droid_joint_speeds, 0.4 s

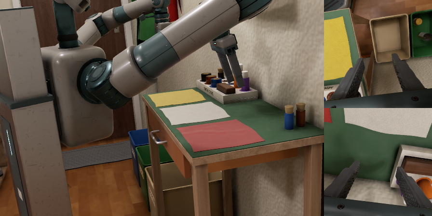R joints 132 44 -115 122 -79 81 -87, 541 -239 875, 27 -10 -96, 36 93 0, 79. L joints 111 42 -87 101 109 -103 41, 571 231 907, 0 0 -100, 36 93 0, 60. Torso joints 440. Base. Camera -380 -1206 1176, 51 81 -27, 83 -55 -9

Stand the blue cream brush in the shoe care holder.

[0.15, 0.52, -0.09, 0.18, -0.16, 0.15, -0.30, 0.48, 0.00, 0.00, 0.00, 0.00, 0.00, 0.00, 0.00, 0.53, 0.000, 0.000, 0.000, 0.000]
